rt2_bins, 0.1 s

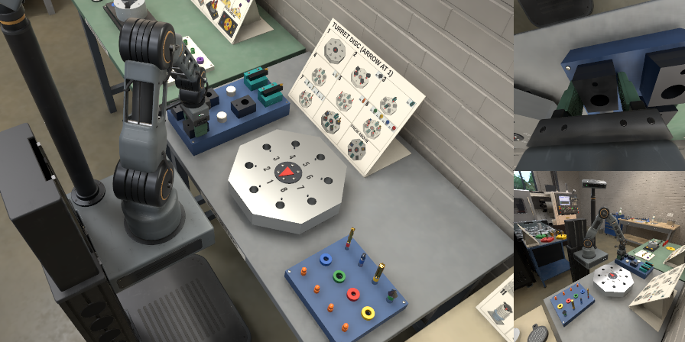R 310 255 76, 0 0 -100, 0 100 0, 55. Base. Camera -91 -718 1153, 34 52 -78, 85 -52 2

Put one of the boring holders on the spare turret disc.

0 128 129 128 128 128 128 214 128 128 128
